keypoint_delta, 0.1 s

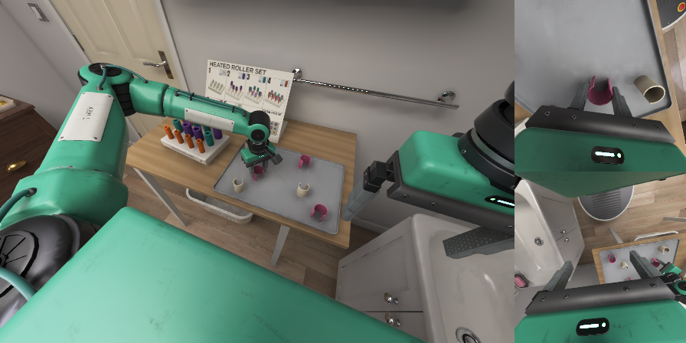R 179 211 82, -1 100 1, -92 -1 38, 110. L 3 515 422, 0 100 0, -89 0 -46, 43. Camera 559, 0 77 63, 100 0 0

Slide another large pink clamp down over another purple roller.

R500500500 L500490500504500502496500498
